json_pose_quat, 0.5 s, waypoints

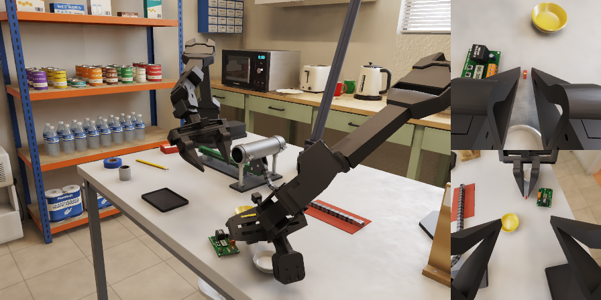R 432 22 978, 7 72 -70, 98 -16 -7, 66. L 450 169 865, -26 -63 -73, -93 36 2, 15. Camera 915 603 1256, -63 -71 -31, -75 66 2
{"right": {"position": [0.432, 0.022, 0.978], "rotation": [0.277, -0.711, -0.585, -0.275], "gripper": 0.066}, "left": {"position": [0.450, 0.169, 0.865], "rotation": [0.308, 0.528, -0.765, 0.201], "gripper": 0.015}}

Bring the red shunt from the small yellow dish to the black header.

{"right": {"position": [0.432, 0.023, 0.978], "rotation": [0.275, -0.710, -0.586, -0.276]}, "left": {"position": [0.452, 0.170, 0.861], "gripper": 0.014}}
